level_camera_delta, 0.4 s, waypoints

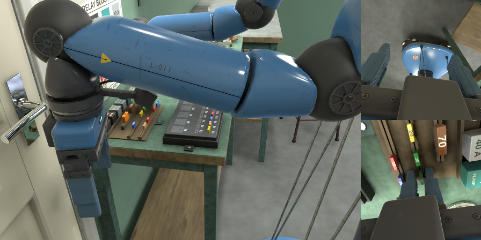R -124 456 898, 0 100 0, -98 0 21, 16. L -139 315 359, 0 100 0, -5 0 100, 94. Base. Camera 1303, -2 51 86, 100 4 0

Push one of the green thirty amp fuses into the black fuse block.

R500500500500500500484 L500500500 B500500500
